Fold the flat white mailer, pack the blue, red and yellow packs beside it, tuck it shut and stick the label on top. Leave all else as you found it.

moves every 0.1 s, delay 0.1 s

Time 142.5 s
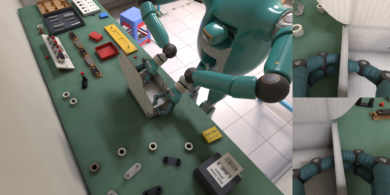C555 R481679408425561474462492592006t500482630i512505631m488505632e494608482 L507678356434561457448504585004t500514629i512493631m488493631e593608335

R501503499500500501500t500499500i500501500m500501500 L500503500499500500500t500501500i500499500m500499500
R501500500500499501500t500497500i500503500m500502500 L500502500500500500500t500503500i500498500m500498500
R501496500t500495499i500504499m500504499 L500498500t500504500i500497500m500497500
R501492500500500501500t500493500i500510499m500510499 L500492500t500507500i500490499m500491499
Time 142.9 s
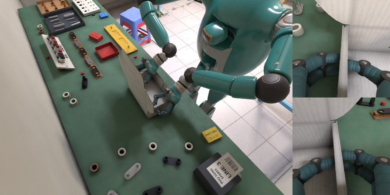C555 R481679408426562473461493592010t500480630i512508632m488508632e493608483 L508678356434563458449504586008t500516629i512491632m488491631e593607335

R501483501501501499500t500488501i500520498m500519497 L501482500500500499500t500514500i500480498m500482499e500484500
R502475503502501497500t500485506i500522501m500525500 L503475500501499497500t500517504i500477500m500479501e502476499
R505469504503502492500t500489504i500518501m500518501 L505470502504498493500t500512502i500484501
R507468505503504488500t500496500i500509501 L508468503508495490500m500491501
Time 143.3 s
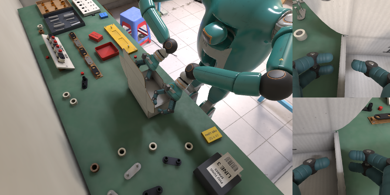C555 R482670409428564475461493592043t500467633i512527631m488528631e493600485 L508669356436565458448504585042t500531631i512471631m488473631e594598334

R508473505502509484500 L509472504512490489500
R508478506500515482500t500502497m500501500e501482503 L509477504515485489500t500500499
R507482506498519481500t500501499e501486503 L508482504516482490500
R506485506497520480500 L507485503517479491500
